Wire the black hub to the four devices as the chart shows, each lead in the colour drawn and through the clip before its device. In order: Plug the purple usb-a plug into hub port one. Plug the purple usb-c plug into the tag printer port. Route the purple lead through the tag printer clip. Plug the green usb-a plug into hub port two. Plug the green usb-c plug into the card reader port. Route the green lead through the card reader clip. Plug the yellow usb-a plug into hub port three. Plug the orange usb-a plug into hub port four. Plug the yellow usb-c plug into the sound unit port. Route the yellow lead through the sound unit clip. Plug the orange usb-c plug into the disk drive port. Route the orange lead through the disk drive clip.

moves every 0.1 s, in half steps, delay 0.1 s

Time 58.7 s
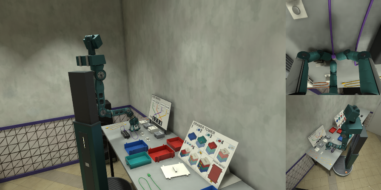C513 R465709727495598522404489525015t500486637i514508636m486508636e396638685

Rt500499500i499500500m501499500
Rt500501498i498499498m501499499
Rt500503498i496497497m504498498
Rt500504497i494497496m504497497
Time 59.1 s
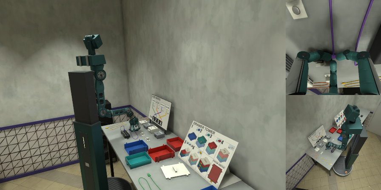C513 R465709727495598522404489525013t500486636i513508636m488507636e396638685

Rt500504498
R500496500
R500488500
R500482500
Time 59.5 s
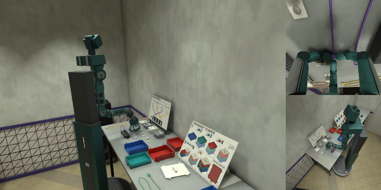C513 R465708727495598522404489525010t500486636i513508636m492505633e396638685

R500480500
R500474500
R500466500
R500470500
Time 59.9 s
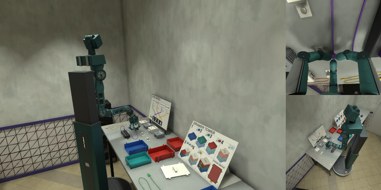C513 R465703727495598522404489525009t500486636i513508636m492505633e395638685

hold
hold
hold
hold
R503470498t500506497i492495495m503499499
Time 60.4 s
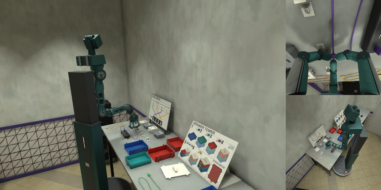C513 R465700727495597522404489525009t500486636i513508636m492505633e395638684

R510440493501502502500t500507496i491495494m503498498
R531424482507516503500i490495494m504498498
R554424470514530503500i491495494m502499499
R575440458516536502500t500505496i492496495m499500501
